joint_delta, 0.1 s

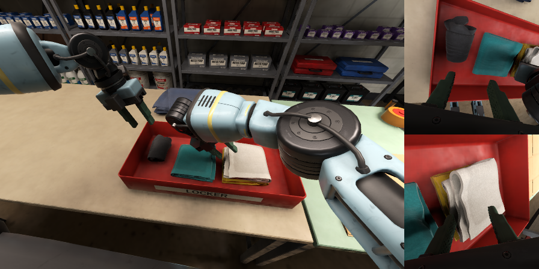R joints 116 -16 -115 52 -92 109 63, 525 -21 908, 3 -68 -73, 2 -73 68, 53. L joints 133 53 -106 98 -65 75 42, 516 248 1019, 1 -32 -95, 2 -95 32, 53. Torso joints 427. Base. Head 8 46. Camera 183 12 1338, 69 10 -72, 15 -99 0

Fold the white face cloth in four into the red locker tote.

R532524530543518503513502 L509506501509500511506502 B500500500 E500501
